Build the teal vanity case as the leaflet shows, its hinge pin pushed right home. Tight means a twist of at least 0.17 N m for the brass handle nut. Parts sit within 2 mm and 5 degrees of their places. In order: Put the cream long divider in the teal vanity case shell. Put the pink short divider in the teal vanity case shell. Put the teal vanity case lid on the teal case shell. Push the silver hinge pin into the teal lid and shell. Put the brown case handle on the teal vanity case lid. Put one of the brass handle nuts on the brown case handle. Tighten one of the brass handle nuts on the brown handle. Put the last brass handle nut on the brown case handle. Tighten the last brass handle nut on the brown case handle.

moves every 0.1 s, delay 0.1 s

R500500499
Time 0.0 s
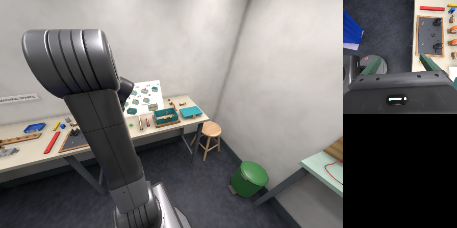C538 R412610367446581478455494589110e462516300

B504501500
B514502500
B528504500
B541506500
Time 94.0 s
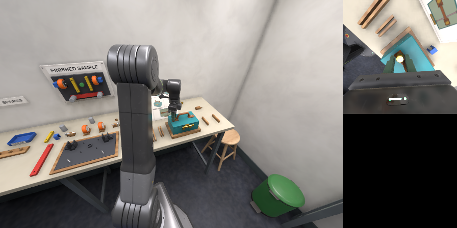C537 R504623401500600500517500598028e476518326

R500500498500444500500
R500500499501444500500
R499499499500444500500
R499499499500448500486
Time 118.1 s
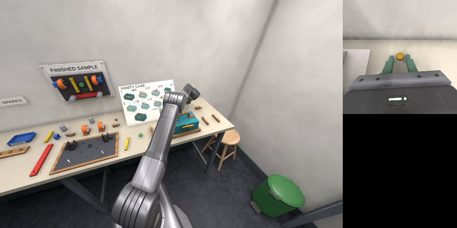C537 R527645490470571564591500542033e503573373

R497503504
hold
R500499498500500500500
R500498498500500500467
hold
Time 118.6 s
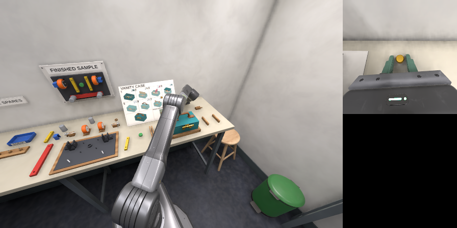C537 R526648493471571564591500542033e502577375

hold
R499499499
hold
hold
hold
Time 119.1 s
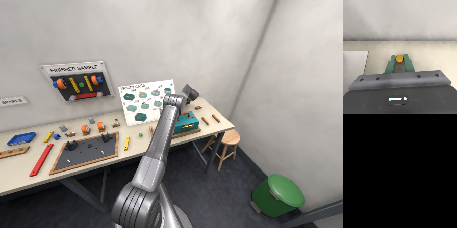C537 R526648493471571564591500541023e502576375

hold
R500492498
R500485495500498500500
R501477483500494500500
R503473470500490500500
R504470460500487500500
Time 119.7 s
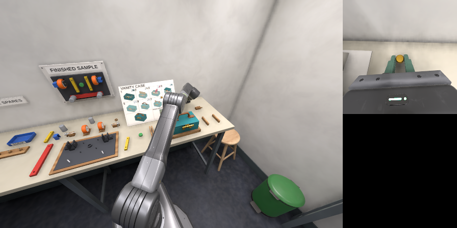C537 R526643490468571563589500545023e503572373

R504473455500485500500
R504475453500485500500
R504476452499485500500
R505477451499484500500
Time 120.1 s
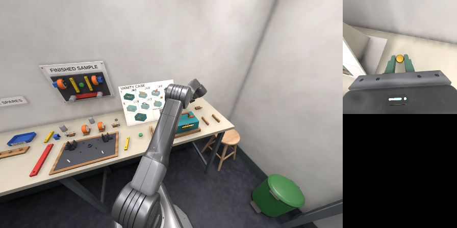C537 R528632472457571556579499562023e507558364

R505478450500484500500
R505478449500485500500
R505479449499485500500
R506481449499484500500
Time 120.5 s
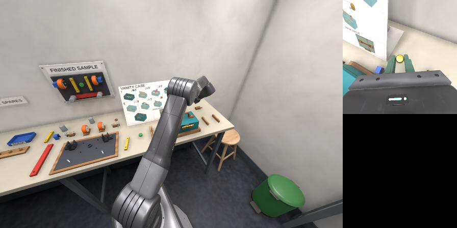C537 R530624454447571546565499576023e510547354

R506482449500484501500
R506483448500485501500
R506485448500485500500
R505489452499486500500
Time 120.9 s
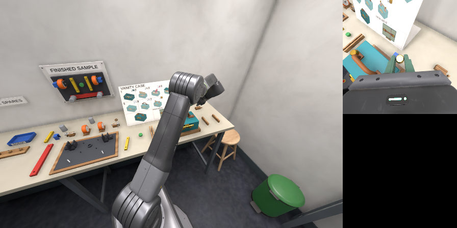C537 R532615430437571532545500589023e512540345

R505494459499488500500
R503499472499492500500
R502504484
R500505493500499500500
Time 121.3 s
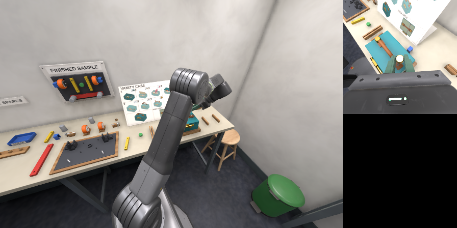C537 R534612414432571521529500596023e513536339

R500503497
hold
R500500500
hold
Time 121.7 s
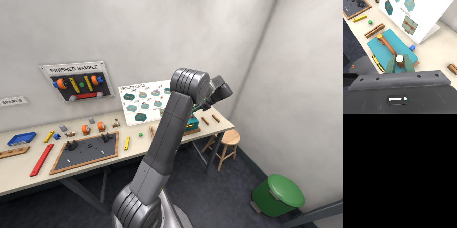C537 R535614412432571520528500596023e513536338

hold
R499499499
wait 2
R500506499
R500513498500501499500
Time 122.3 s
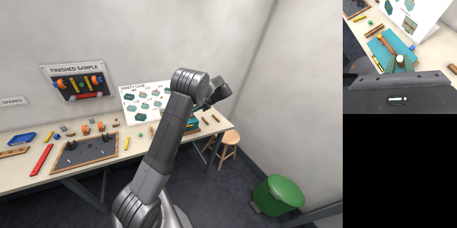C537 R535614412432571520529500596023e513536339

R500515498
R500512498
R500509499
R500507499
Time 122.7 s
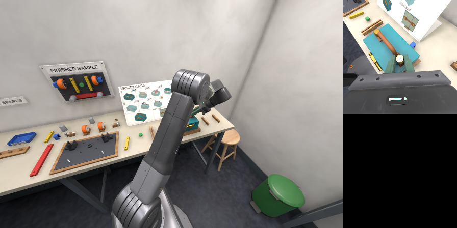C537 R535620412433571521529500596023e514537340

R499503499
hold
R499500499
hold
R499500499500500500510
R499500499500500500506
hold
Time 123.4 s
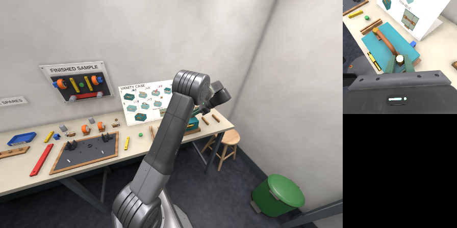C537 R535622412433571521530500596023e515538340

hold
hold
hold
R499499499500500499500
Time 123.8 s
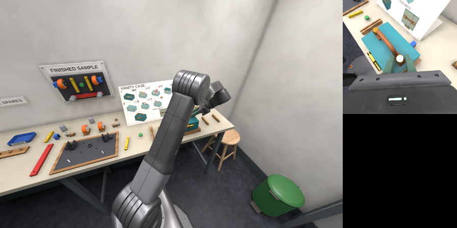C537 R535622412433571521529500596029e515538340

R499500499498500494500
R499500499497500488500
R499501499495500484500
R500501499495500482500
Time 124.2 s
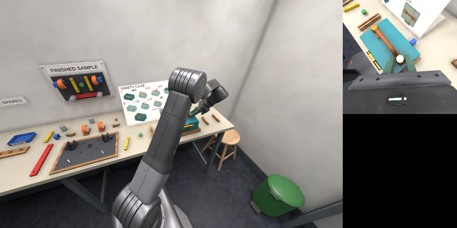C537 R535622412441579518529500596029e511536340

R500501499495500481500
R500500499495500481500
R500500499494500482500
R500500499494500482500
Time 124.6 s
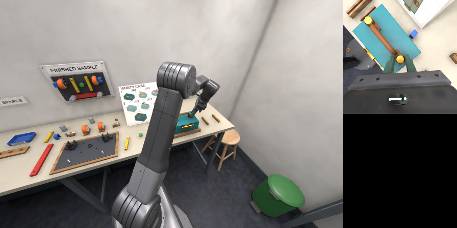C537 R535623412465593511529500596029e503531339

R500500499495500481500
R501499499495500482500
R501498499495500484500
R500499499496497487500
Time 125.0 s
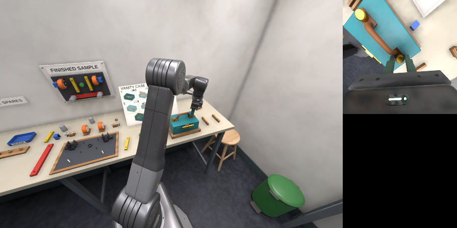C537 R536623412491600503529500596029e495528338

R500499499499480492500
R500499498500462497500
R500499498500453500500
R499499499500451500500
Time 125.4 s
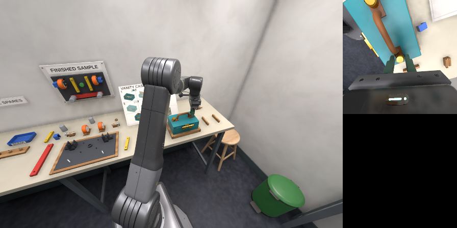C537 R536623412500600500492500600029e491527339

R499499499500452500500
R499499499500452500500
R500499499500451500500
R500499499500455500485
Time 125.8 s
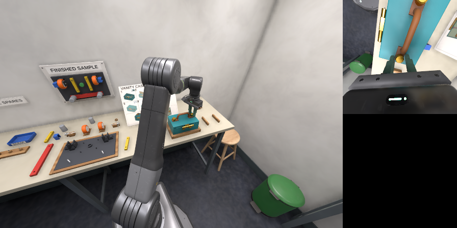C537 R536623412500600500428500570029e491527339

R499499499500472500500
R499499499500494500500
R499499499500522500500
R499499499500544500500
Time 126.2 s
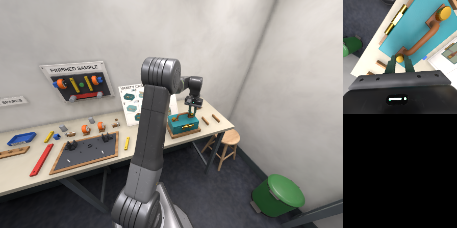C537 R536623412500600500412500547023e491527339

R499499499500554500500
R499499499500556500500
R499499498500556500500
R500499498500556500500
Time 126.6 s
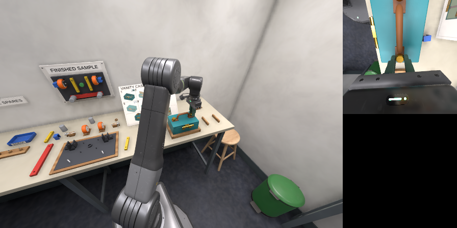C537 R536623412500600500471500596023e491527339

R500499498500556500500
R499499499500552500500
R499499499500533500500
hold
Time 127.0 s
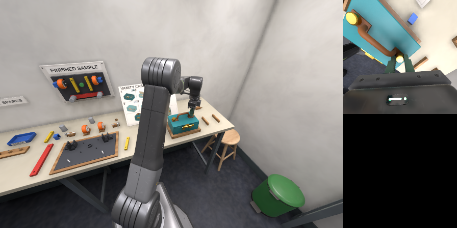C537 R536623412500600500546500589023e491528339

R499499498500502500500
hold
R499499499500500500510
R499499499500500500505
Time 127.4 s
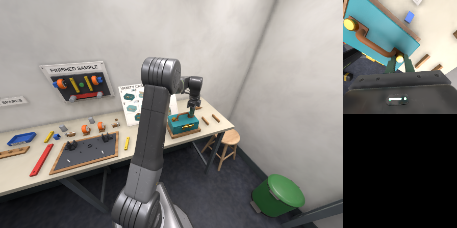C537 R536623412500600500550500587023e491527339

R499499499500498500500
R499499499500482500500
R499499499500461500500
R500499498500448500500
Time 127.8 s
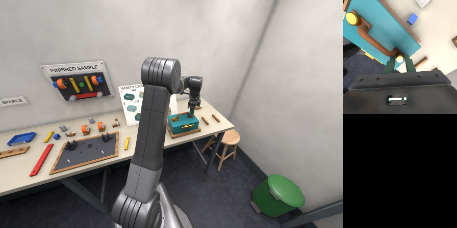C537 R536623412500600500533500595028e491528339

R500499498500445500500
R500499499500445500500
R500499499500444500500
R500499499500444500500
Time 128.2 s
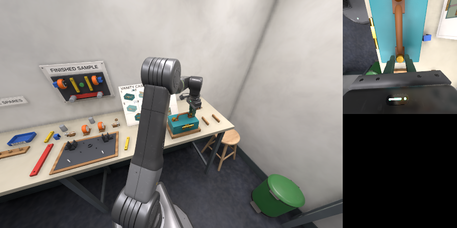C537 R536623412500600500454500589028e491527339

R499499499500445500486
R499499499500461500500
hold
R500500499500514500500
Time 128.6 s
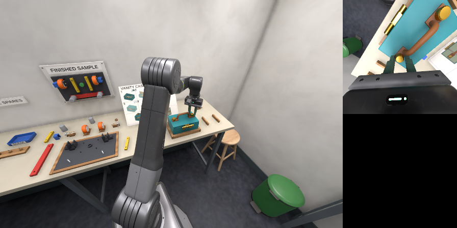C537 R536623412500600500409500542028e491527339

R499500498500539500500
R499499499500552500500
R499499499500555500500
R499499499500556500500
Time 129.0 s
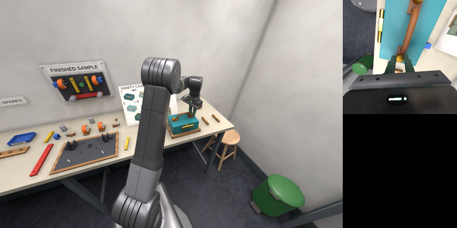C537 R536623412500600500438500579023e491528339

R499499498500556500500
R499499498500556500500
R499499498500555500510
R499499498500539500505
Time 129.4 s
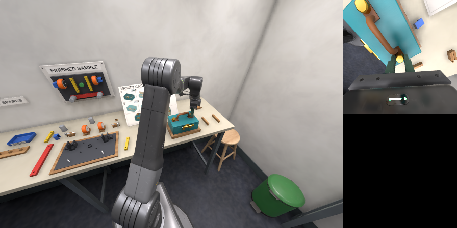C537 R536623412500600500526500597023e491527339

hold
R500499499500487500500
R500499500500461500500
R500499499500447500500
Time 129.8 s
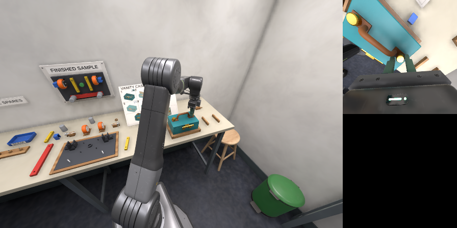C537 R536623412500600500533500594028e491527339

R499499499500444500500
R499500499501445500500
R500500499501445500500
R500499499500444500500
